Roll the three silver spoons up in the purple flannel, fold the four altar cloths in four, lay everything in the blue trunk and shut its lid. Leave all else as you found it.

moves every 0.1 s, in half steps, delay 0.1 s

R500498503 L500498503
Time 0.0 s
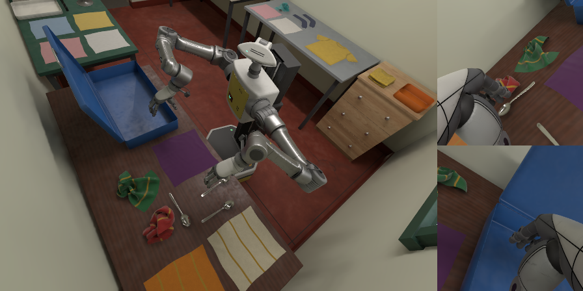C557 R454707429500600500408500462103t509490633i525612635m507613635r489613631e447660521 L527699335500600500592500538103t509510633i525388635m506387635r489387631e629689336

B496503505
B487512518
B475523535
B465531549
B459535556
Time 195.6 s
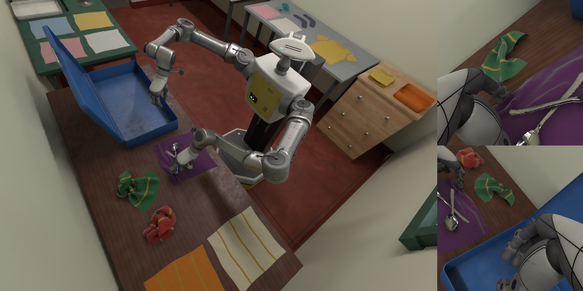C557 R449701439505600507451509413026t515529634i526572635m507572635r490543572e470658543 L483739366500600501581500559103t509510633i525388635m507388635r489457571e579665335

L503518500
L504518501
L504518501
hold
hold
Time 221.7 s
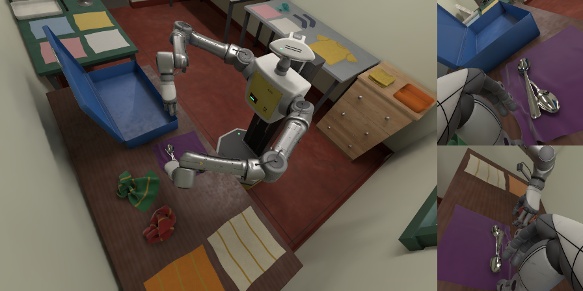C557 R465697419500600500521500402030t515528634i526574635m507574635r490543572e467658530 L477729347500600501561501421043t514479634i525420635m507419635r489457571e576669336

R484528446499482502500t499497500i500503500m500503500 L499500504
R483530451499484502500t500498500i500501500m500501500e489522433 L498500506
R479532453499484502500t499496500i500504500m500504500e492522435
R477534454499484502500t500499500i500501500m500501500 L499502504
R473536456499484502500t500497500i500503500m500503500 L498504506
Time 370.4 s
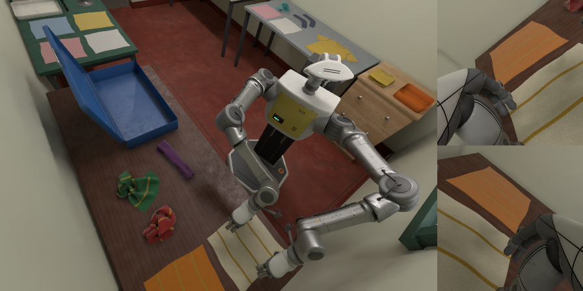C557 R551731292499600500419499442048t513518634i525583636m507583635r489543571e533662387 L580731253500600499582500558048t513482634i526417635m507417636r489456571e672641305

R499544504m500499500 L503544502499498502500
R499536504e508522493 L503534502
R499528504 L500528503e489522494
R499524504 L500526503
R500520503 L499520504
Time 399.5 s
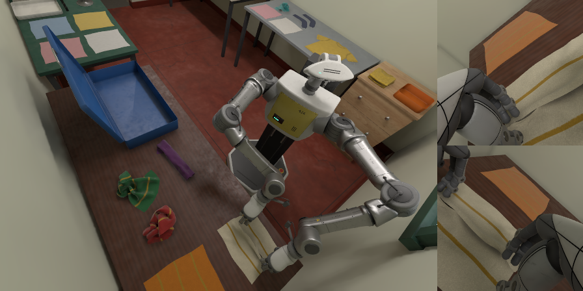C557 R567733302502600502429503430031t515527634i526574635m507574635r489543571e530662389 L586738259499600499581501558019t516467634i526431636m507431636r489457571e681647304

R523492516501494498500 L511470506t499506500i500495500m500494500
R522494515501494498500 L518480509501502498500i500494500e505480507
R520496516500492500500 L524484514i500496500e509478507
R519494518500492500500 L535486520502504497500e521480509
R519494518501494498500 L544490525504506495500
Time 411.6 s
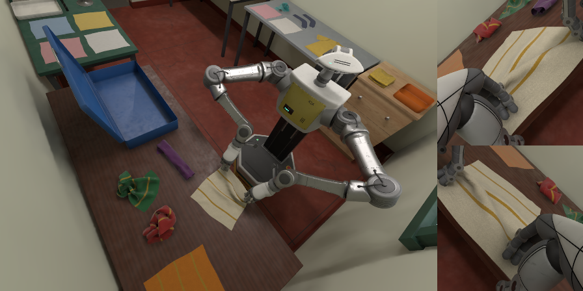C557 R547745373498600498440497420032t515527634i525575636m507575635r489543571e515676469 L577745330498600499593502536033t515473634i526424636m507425635r489457571e681661312

R508506506482500514500e499526507 L509508505491500521500i500502500
R508506506482500514500i500499500e500534510 L508508506491500521500i500502499
R508506506482500514500e501538508 L509508505493500522500
R506508505482500514500e502538507 L509508505493500522500m500501500
R506508505482500514500e503538505 L506508505491500521500
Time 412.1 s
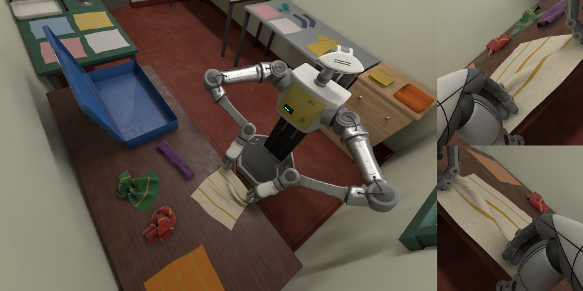C557 R547746373486597482442477422032t515527634i525574636m507575636r489543571e515684471 L578746331479597491590523536032t515473634i526426635m507424635r489457571e690673311

R506508505482500514500m500499500e503536505 L506508505491500521500
R506508505482500514500 L506508505492502519500i500499501
R506508505482500514500 L506508505494502521500
R505508504482500514500m500498499 L506508505493500522500m500502500
R503508502482500514500 L506508505491500521500e519546508
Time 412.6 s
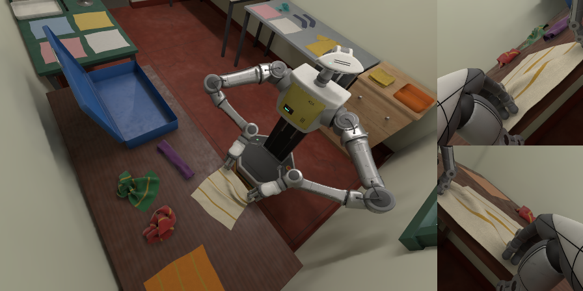C557 R548747374475591466446458427032t515527634i525574636m507576636r489543571e516693473 L579747331461591485585542533032t515473634i526425636m507424635r489457571e697685312

R505508504482500514500 L505508504491500521500e517542508
R505508504482500514500 L503508502491500521500
R503508502482500514500 L503508502493500522500m500502500
R503508502480500512500 L503508502493500522500
R503508502480498512500 L502508504491502521500
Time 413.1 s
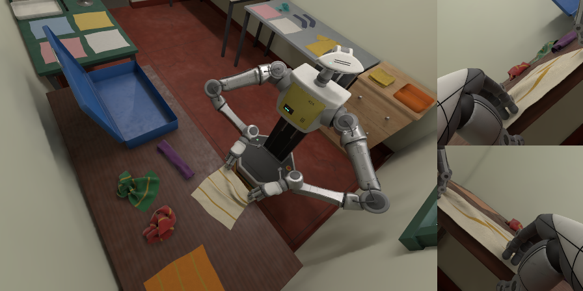C557 R549748374464580453452440436031t515527634i525575636m507575635r489543571e518702474 L579749332445580478575560530032t515473634i526425636m507425636r489457571e702696315

R503508502482498514500m500499500e508524499 L502508504491502521500m500502499
R502506501486500512500 L502508504495500516500
L503504502497500508500
L502502501m500503499
Ri500499499 Li500501499
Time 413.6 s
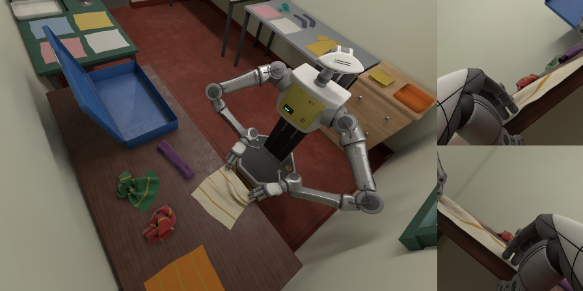C557 R549749374458571444458430443031t515527634i525575636m507574635r489543571e519706474 L580750332435571474566570526032t515473634i526425636m507425635r489457571e704702317

Rm499499500
R500496500 L499498502
R500490500502500497500m500500501 L499492502502500497500
R499486502 L497486500504500495500
R499486502505500497500 L497484500504500495500
R497490500505498497500 L497488500501498496500m500499501
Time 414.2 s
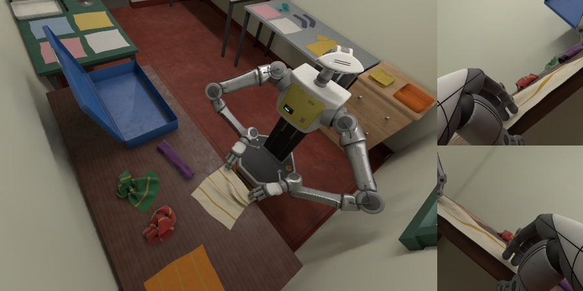C557 R548748374459573445457431442031t515527634i525574635m507574636r489543571e519704474 L579748331436573475568568527030t515473634i526425635m507428635r489457571e704700316

R497492498507498495500m500500499 L496492499502498494500m500498501
R492494497507500495500 L494496498502500494500
R489494494508500493500i500500501 L492496497502500494500e488482493
R488496493508500493500 L492496497502500494500
R489496494508500493500 L492496497502500494500
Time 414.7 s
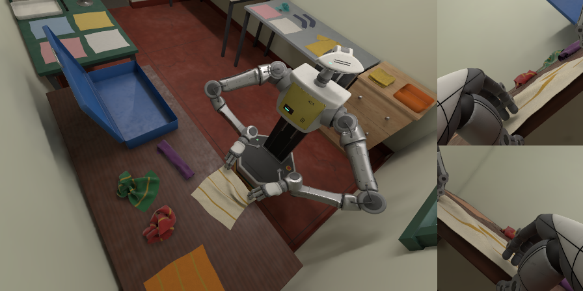C557 R547747372463578449454437437031t515527634i525574635m507574635r489543571e517700475 L578747330440577476571564529031t515473634i526425635m507426636r489457571e701696315

R491498495507500495500e497482495 L495500496502500494500
R494500498 L497500498
R497504500 L497502500
R499510502 L499508502
R502508501 L500508503
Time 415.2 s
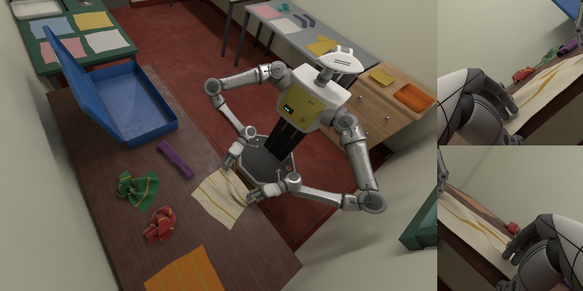C557 R545748371465581452452441435031t515527634i525574636m507574635r489543571e517698475 L577748330443579478573561530031t515473634i526425635m507426636r489457571e700696315

R503504502 L502504504499500502500
R505502504498500503500 L503502505
R505504507495500503500 L505502504498500503500
R508504509495500503500 L506502505498500506500
R513504510493500505500m500499500 L509502507498500506500m500502499
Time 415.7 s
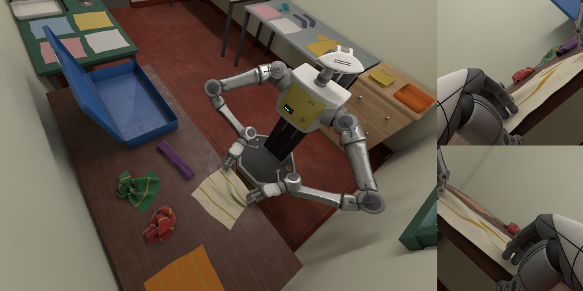C557 R546749372464579450453439436032t515527634i526575636m507576635r489543571e518701475 L577749330441577476572563529032t515473634i526425635m507424636r489457571e701698315

R514502511492500507500 L511502509498500506500
R516502512489500507500i500499499m500498500e505516497 L513502510497500508500m500503499
R513502510491500505500 L508502509497500508500
R508502506m500499500 L505500507i500500501m500503499
hold
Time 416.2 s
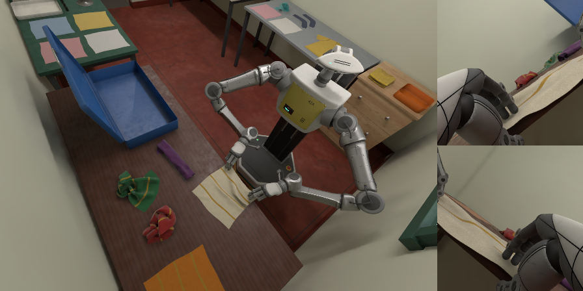C557 R549749374460573445457432441031t515527634i525574635m507575635r489543571e519705474 L579749332436573475568568527032t515473634i526425635m507425635r489457571e703702316

hold
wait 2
Lm500503500
Li499501499
hold
R499500502498500503500 L500502500499500504500
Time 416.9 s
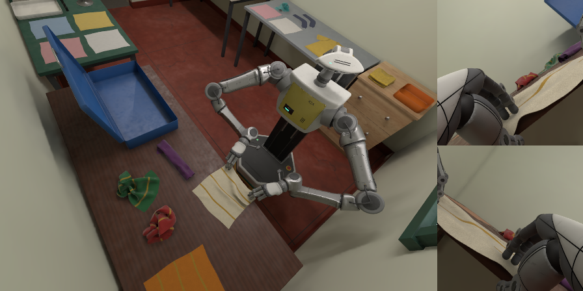C557 R549749374460573445457432441032t515527634i526574635m507576636r489543571e519705474 L580749332436573475568568527031t515473634i525426635m507425635r489457571e704701316

R499502502491500508500m500498499 L500504500496500512500
R500504500487500510500 L500504500492500517500i501499501
R502504501484500510500 L499506502491500518500e498528509
R502504501484502510500m500499500 L499506502492500519500
R502504501486502512500 L500506503494500518500
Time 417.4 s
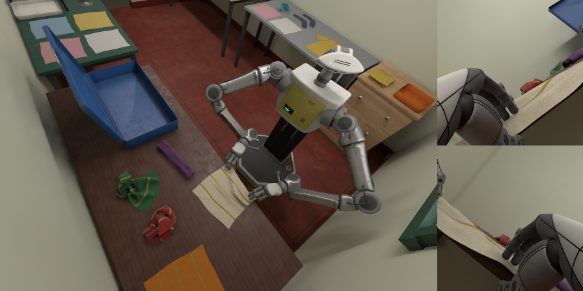C557 R549750374455565438462424448031t515527634i526574635m507574635r489543571e521710474 L579750331428563471559577523031t515473634i526425636m507426635r489457571e704708319

R500502500486500512500 L500504503494500518500m500501500
R499502502486500512500 L499504502492502519500
R500502503489500507500e505508494 L499504502493502515500
R502500501495500503500m500501500
R500498500 Lm499500500
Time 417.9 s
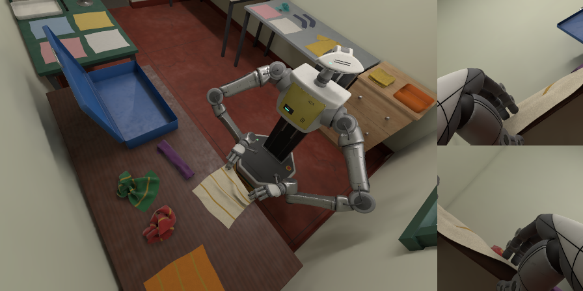C557 R548750373449553432468415457031t515527634i526574635m507574635r489543571e522713473 L579751331420550468547586518031t515473634i526425636m507426635r489457571e704713321

Lm499500499
hold
hold
hold
L498498499i500501499m501501500
hold
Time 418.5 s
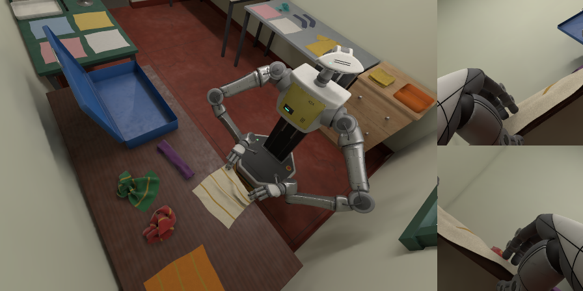C557 R548750373449553432469415457031t515527634i526574635m507575635r489543571e522713473 L579751331420550468547586518032t515473634i526425636m506425635r489457571e704713321

hold
Li499500500
R502498501 Lm500500501
Rt500501500m500499500 Lt500498500i500501501m500501501
Rt500502500 L500496503t500496499i500501500m500501500
R500496500t500506499i500498500m500498500r500500498 Lt501491498i500503499m500504498r500499498
R500494500t500502500m500498500r500500501 L499494504502498501500t500498500i500503500m500503500r500500501
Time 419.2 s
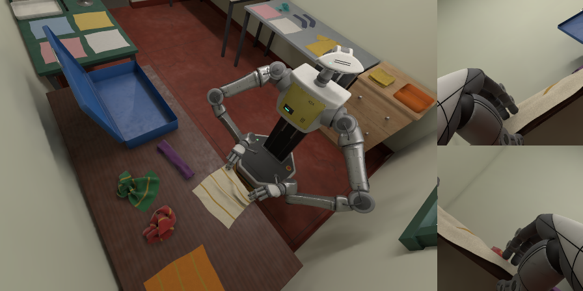C557 R548750373449553432469415457028t515529634i526574635m507574635r489543571e522713473 L578750331420550468547586518026t515469634i525427635m507427635r489457571e704713320

R502494501498498499500t500503500i500497500m500496500r500500501 L499492504t500498500i500502500m500502500r499500500
R502494501t500498500i500499500m500499500r500500501 Lt500496499i500503499m500503499r500500498
R500494503t500503500m500499500r500500499 L500494503t501490497i499506498m500505498
R500494503t500500501m500499500r500500499 L500492503t500491498i500505499r500500497
R500494503t500503500i500497500m500496500 L500492503t500495499i500503500r500500497
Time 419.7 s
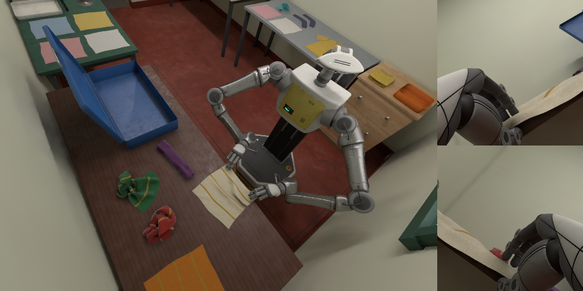C557 R549749373450553431469415457023t515532634i526572635m507571635r489543571e522712473 L578749332420550468546586519011t517460632i525433634m507432633r489456568e704713321

R502494501t501503500m500496500r500500501 L500494503t499498500m500502500r500500497
R502494501t501505500i500497500m500496500 L500494503t499498500i500502500m500502500r500500497
R502494501i500497500m500496500 L500492503t499497500r500499497
R500494503t501504500i500497500m500496500 L500492503t499497499i500502500m500502500r500499497
R500494503i500496500m500497500 L500494503t499497499i500502500m499503500r500499497
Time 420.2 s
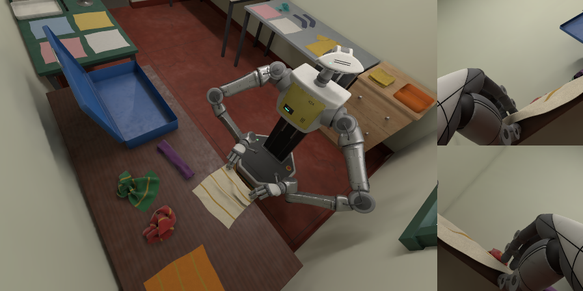C557 R549748373450553432469415457012t516537634i526567635m507564635r489543572e522712473 L578748332420550468546586519005t518457632i525436634m507435633r489455563e704712320

R500494503t501504500i500496500m500496500 L500494503t499498500i500502500
R502494501i500496500 L500494503t499498500i500502500m500502500r500499498
R502494501t501504500i500496500m500496500 L503494502t499498500i500502500
R503494502t501504500i500496500m500495500 L503494502t499498500i500502500m500502500r500498499
R502494504t501504500i500496500 L503494502t499498500i499502500
